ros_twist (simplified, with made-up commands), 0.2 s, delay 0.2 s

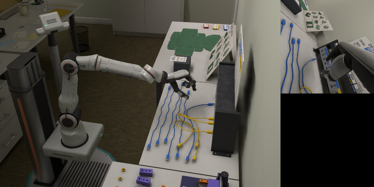R 733 193 137, 61 0 -79, 50 77 39, 27, tips 21 33 177, 22 100 178, 9 62 105, -14 57 94, -30 56 85. Base. Camera 867 -1349 1144, -22 80 -55, 97 25 -3

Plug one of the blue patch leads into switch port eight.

twist: {linear: {x: 0.021, y: 0.059, z: -0.010}, angular: {x: -0.34, y: -0.22, z: 0.57}}
gripper: {position: 0.027}
thumb: {thumb_x: 0.000, thumb_y: 0.000, thumb_z: 0.000}
index: {index_x: 0.000, index_y: 0.000, index_z: 0.000}
middle: {middle_x: 0.000, middle_y: 0.000, middle_z: 0.000}
ring: {ring_x: 0.000, ring_y: 0.000, ring_z: 0.000}
little: {little_x: 0.000, little_y: 0.000, little_z: 0.000}
cmd_vel: {linear: {x: 0.000, y: 0.000}, angular: {z: 0.00}}
